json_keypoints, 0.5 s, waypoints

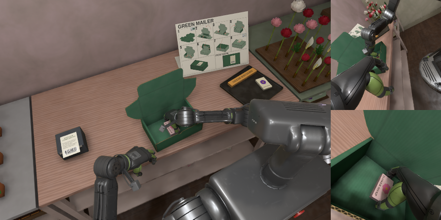R 508 34 838, 0 -2 -100, 100 0 0, 78, tips 16 -2 125, 24 91 125, 6 90 125, -10 43 56, -22 42 51. L 324 249 959, 1 -8 -100, -34 94 -7, 50, tips 15 -14 124, 24 -79 125, 7 -79 125, -10 -41 66, -21 -39 59. Base. Camera -51 309 1806, 55 -24 -80, -47 -88 -6
{"right": {"points": [508.6, 35.9, 957.9, 459.6, 33.9, 838.0, 557.2, 34.1, 837.8], "thumb": [15.9, -2.4, 124.6], "index": [23.8, 90.7, 125.5], "middle": [6.5, 89.8, 125.2], "ring": [-10.3, 43.0, 56.1], "little": [-21.9, 41.8, 51.0]}, "left": {"points": [323.4, 258.5, 1078.8, 312.4, 282.4, 956.6, 336.2, 216.6, 961.8], "thumb": [14.8, -13.8, 124.3], "index": [23.7, -79.0, 125.5], "middle": [6.6, -78.8, 125.1], "ring": [-10.1, -40.6, 66.3], "little": [-21.1, -39.0, 59.4]}, "base": [0.0, 0.0, 0.000]}

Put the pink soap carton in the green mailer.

{"right": {"points": [508.7, 35.8, 957.9, 457.0, 33.8, 838.0, 559.7, 33.9, 837.7], "thumb": [15.9, -4.8, 125.0], "index": [23.8, 94.2, 125.5], "middle": [6.5, 92.0, 125.3], "ring": [-10.4, 43.3, 55.9], "little": [-21.5, 41.8, 50.9]}, "left": {"points": [323.5, 258.6, 1078.8, 312.5, 282.4, 956.6, 336.2, 216.7, 961.7], "thumb": [14.9, -13.9, 124.3], "index": [23.2, -78.9, 125.1], "middle": [6.5, -78.8, 125.0], "ring": [-10.1, -40.6, 66.4], "little": [-21.6, -39.4, 58.9]}}
